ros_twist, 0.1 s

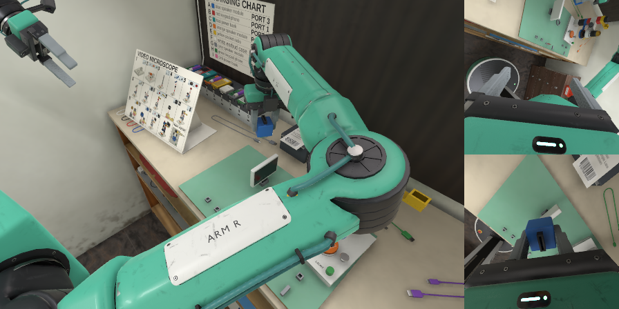R 660 -240 231, 2 4 -100, 65 -76 -2, 44. L 405 146 406, 13 -64 -76, -17 -76 62, 110. Camera 132 -470 651, 62 40 -68, 52 -85 -3

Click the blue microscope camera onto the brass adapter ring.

right_twist: {linear: {x: -0.077, y: -0.131, z: 0.091}, angular: {x: 0.14, y: 0.02, z: -1.52}}
right_gripper: {position: 0.034}
left_twist: {linear: {x: 0.000, y: 0.000, z: 0.000}, angular: {x: 0.00, y: 0.00, z: 0.00}}
left_gripper: {position: 0.110}
